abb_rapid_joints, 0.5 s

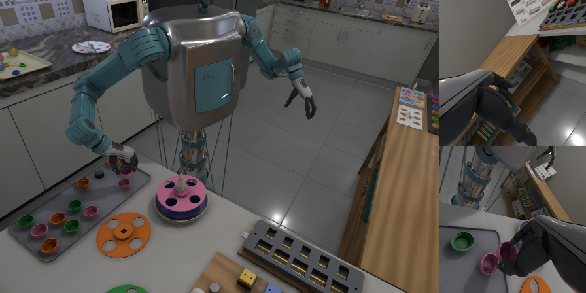R joints -48 23 50 121 86 -90 -87, 120 -414 933, 0 -1 -100, 45 89 -1, 23, tips 15 20 124, 16 73 125, 6 43 66. L joints 3 44 -3 144 32 -96 36, 360 283 1053, 0 0 -100, -100 0 0, 96, tips 15 12 123, 21 -106 124, 4 -106 125. Torso joints 422. Base. Camera 842 -706 1632, -54 58 -61, 69 72 8
T_ROB_R: MoveAbsJ [-48.4,23.3,50.2,120.5,86.0,-89.5,-87.0], vmax, fine, tool0;
T_ROB_R: g_MoveTo 23.4;
T_ROB_R: Set_thumb [15.1,20.0,124.3];
T_ROB_R: Set_index [15.6,73.4,125.3];
T_ROB_R: Set_middle [6.1,43.4,66.1];
T_ROB_L: MoveAbsJ [3.3,43.9,-2.9,143.8,31.8,-95.5,35.7], vmax, fine, tool0;
T_ROB_L: g_MoveTo 96.0;
T_ROB_L: Set_thumb [15.1,12.0,123.1];
T_ROB_L: Set_index [21.2,-105.7,124.2];
T_ROB_L: Set_middle [4.1,-106.2,125.3];
Set_torso [422.2];
Set_base [0.0,0.0,0.0];

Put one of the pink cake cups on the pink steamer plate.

T_ROB_R: MoveAbsJ [-32.6,32.3,33.9,126.7,79.4,-88.8,-67.3], vmax, fine, tool0;
T_ROB_R: g_MoveTo 8.9;
T_ROB_R: Set_thumb [15.5,30.6,122.6];
T_ROB_R: Set_index [16.6,62.4,123.2];
T_ROB_R: Set_middle [6.1,44.5,62.7];
T_ROB_L: MoveAbsJ [3.4,44.0,-2.8,143.9,32.0,-95.7,35.8], vmax, fine, tool0;
Set_torso [421.2];
Set_base [0.1,0.1,0.0];
